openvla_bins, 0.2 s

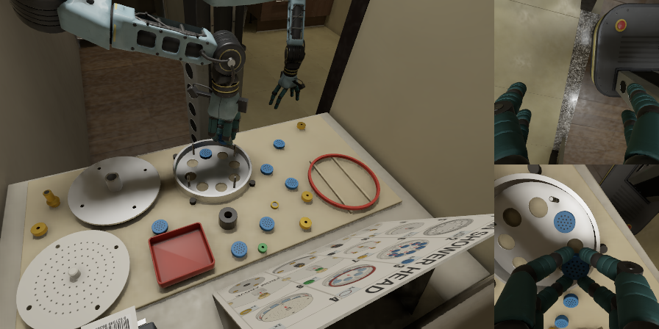R -58 -72 715, -7 69 72, 28 -68 68, 5, tips 20 -10 130, 19 10 130, -19 8 129, -19 -12 130. L 172 -298 1285, -8 68 73, -80 39 -45, 112, tips 19 66 131, 19 -66 131, -19 -66 131, -19 66 131. Base. Camera 1358, 8 -68 -73

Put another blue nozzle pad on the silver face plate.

126 140 140 128 128 128 0 128 125 129 128 133 130 128 133 130 128 123 130 128 128 128 128 128 128 255 128 128 128 128 128 128 128 128 128 128 128 128 128 128 128
